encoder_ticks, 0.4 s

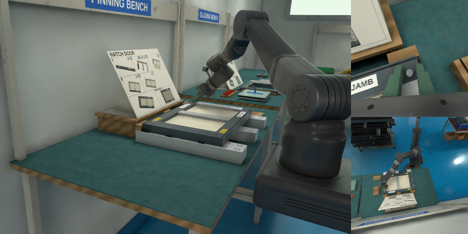R joints 49 72 37 43 38 117, 647 -597 878, 71 -17 -69, -23 -97 0, 22. Torso joints 483. Base. Camera 56 779 1202, 44 -86 -28, -88 -47 4
2602,2869,2474,2542,2479,3381,22,483,0,0,2048

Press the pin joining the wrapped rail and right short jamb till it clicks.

2593,2847,2497,2538,2473,3389,22,483,0,0,2048
